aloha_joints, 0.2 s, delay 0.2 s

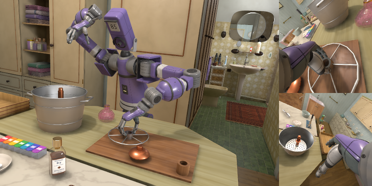R joints 158 42 -75 113 -76 115 -95, 345 -136 444, 0 0 -100, 97 -25 0, 96, tips 15 -12 123, 21 106 124, 4 106 125, -13 107 122. L joints 106 94 -100 112 101 -42 -27, 403 371 41, 0 0 -100, -80 60 0, 39, tips 15 -20 124, 21 -73 125, 4 -74 125, -12 -68 122. Torso joints 475. Base. Camera 1160 1014 505, -76 -60 -25, -63 77 9
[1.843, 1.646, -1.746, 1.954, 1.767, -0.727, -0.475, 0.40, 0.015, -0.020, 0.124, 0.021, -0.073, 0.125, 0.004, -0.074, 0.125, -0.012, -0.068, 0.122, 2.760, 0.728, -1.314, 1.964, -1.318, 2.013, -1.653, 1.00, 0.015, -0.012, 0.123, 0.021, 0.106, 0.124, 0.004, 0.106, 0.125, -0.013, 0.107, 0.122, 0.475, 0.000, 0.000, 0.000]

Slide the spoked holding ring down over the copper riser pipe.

[1.849, 1.651, -1.735, 1.960, 1.768, -0.742, -0.470, 0.24, 0.016, -0.035, 0.121, 0.021, -0.065, 0.124, 0.004, -0.068, 0.124, -0.012, -0.068, 0.122, 2.761, 0.728, -1.313, 1.964, -1.318, 2.014, -1.653, 1.00, 0.015, -0.012, 0.123, 0.021, 0.106, 0.124, 0.004, 0.106, 0.125, -0.013, 0.107, 0.122, 0.475, 0.000, 0.000, 0.000]
